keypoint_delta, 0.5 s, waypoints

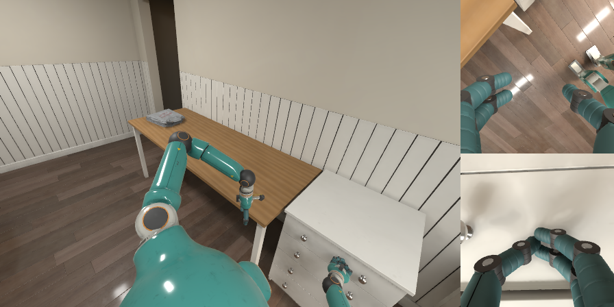R 601 932 526, 65 40 64, -71 2 71, 0, tips 0 -4 145, 12 5 146, -12 3 146. L 105 725 624, 6 100 5, 1 5 -100, 59, tips 0 39 145, 12 -38 147, -12 -38 147. Base. Camera 1666, 2 52 85, 100 -5 0

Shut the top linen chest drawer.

R502501503499500499499500499t500503499i500498499m500498500 L501500501500501494499500503t500500500i500500500m500500500 B500500500
